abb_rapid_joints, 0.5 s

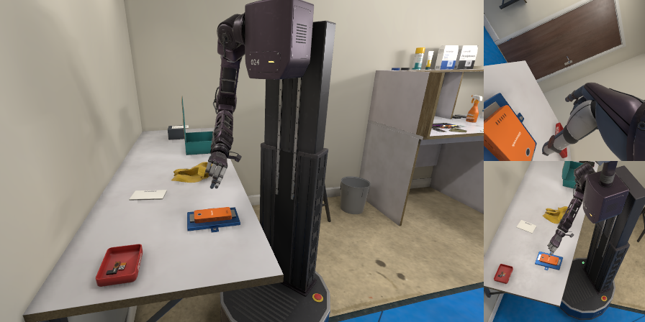R joints -25 28 -33 109 -37 -8 21, 307 -55 887, 59 7 -81, 50 75 43, 55, tips 13 -7 104, 13 85 105, 6 36 62, -8 34 56, -18 33 50. Torso joints 851. Base. Camera 858 509 1257, -73 -59 -34, -63 78 -1
MoveAbsJ [-24.9,28.4,-32.7,108.9,-36.6,-7.8,20.5], vmax, fine, tool0;
g_MoveTo 55.1;
Set_thumb [12.9,-6.9,104.2];
Set_index [12.9,85.3,105.1];
Set_middle [5.6,36.1,61.9];
Set_ring [-8.0,34.1,55.9];
Set_little [-17.8,33.0,50.1];
Set_torso [850.9];
Set_base [0.0,0.0,0.0];

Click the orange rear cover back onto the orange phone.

MoveAbsJ [-28.3,24.3,-27.9,108.3,-40.7,-3.1,18.5], vmax, fine, tool0;
Set_index [12.9,85.3,105.3];
Set_middle [5.6,36.1,62.0];
Set_ring [-8.0,34.1,56.0];
Set_little [-17.5,33.2,49.6];
Set_base [-0.2,0.1,0.0];
